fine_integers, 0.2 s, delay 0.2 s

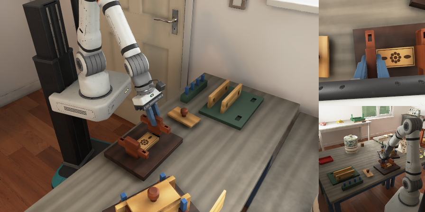R 462 -216 99, 35 -11 -93, -29 -96 0, 17. Base. Camera 738 -940 723, -28 76 -58, 94 34 0
46155,-21559,9907,30001,-4487,5752,1733,0,0,0

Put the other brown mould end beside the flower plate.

46084,-21717,7923,30005,-4493,5747,33,1,0,3
